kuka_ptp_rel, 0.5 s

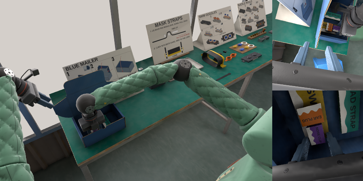R joints 112 -9 -95 75 -68 88 -91, 670 371 30, 0 -1 -100, -11 -99 1, 42. L joints -49 124 67 71 138 -101 -75, 800 498 227, -5 -51 -86, -100 10 0, 40. Torso joints 303. Base. Camera 78 538 782, 62 -45 -64, -62 -79 -4

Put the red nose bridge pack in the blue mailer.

R: PTP_REL {A1 4.25, A2 3.80, A3 3.00, A4 1.79, A5 3.39, A6 3.63, A7 1.10}
R: GRIP(49.5)
L: PTP_REL {A1 0.01, A2 0.07, A3 0.00, A4 -0.02, A5 0.00, A6 -0.01, A7 0.05}
SET_base({forward 0.0, left -0.1, turn_left -0.05})
